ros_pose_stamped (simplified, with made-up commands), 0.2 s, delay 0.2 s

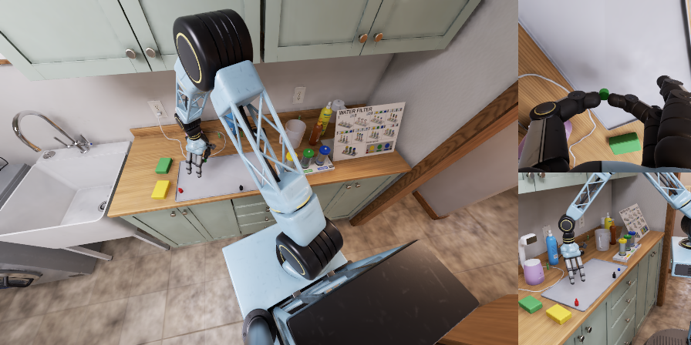R 699 197 987, 1 0 -100, -68 73 -1, 10, tips 0 -18 158, 30 97 175, 0 15 160, -30 99 174. Camera 6 173 1733, 53 -24 -81, -41 -91 0
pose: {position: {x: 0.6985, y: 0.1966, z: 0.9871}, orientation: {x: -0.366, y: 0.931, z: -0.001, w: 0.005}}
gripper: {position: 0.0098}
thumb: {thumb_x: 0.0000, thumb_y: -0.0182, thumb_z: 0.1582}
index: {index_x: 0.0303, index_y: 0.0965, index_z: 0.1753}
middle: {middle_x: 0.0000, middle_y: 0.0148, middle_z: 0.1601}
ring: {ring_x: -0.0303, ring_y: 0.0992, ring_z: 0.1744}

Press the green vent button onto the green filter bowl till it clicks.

pose: {position: {x: 0.6584, y: 0.0831, z: 1.0190}, orientation: {x: -0.094, y: 0.996, z: -0.004, w: 0.001}}
gripper: {position: 0.0000}
thumb: {thumb_x: 0.0000, thumb_y: -0.0115, thumb_z: 0.1547}
index: {index_x: 0.0303, index_y: 0.0949, index_z: 0.1759}
middle: {middle_x: 0.0000, middle_y: 0.0048, middle_z: 0.1550}
ring: {ring_x: -0.0303, ring_y: 0.0952, ring_z: 0.1764}
